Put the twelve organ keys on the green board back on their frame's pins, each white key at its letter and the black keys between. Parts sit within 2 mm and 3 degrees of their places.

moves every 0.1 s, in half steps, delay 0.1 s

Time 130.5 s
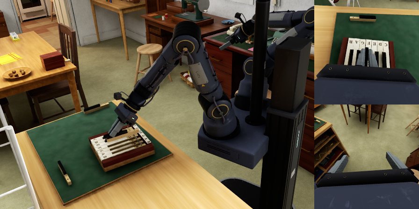C528 R579655681430559540543491590110e660605592 L438689531435569469456499590008e519590520

L501510502
L499514502
L501516498
L502518499
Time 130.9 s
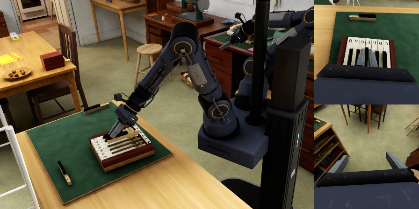C528 R579655681430559540543491590110e660605592 L438691532435569468456500590008e517591520

L502520501
L502522501
L502520501
L502518501
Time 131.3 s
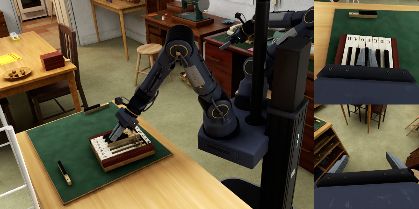C528 R579655681430559540543491590110e660605592 L438696531435569468457500590008e512593519

L502512501
L502508501
L502504501
hold
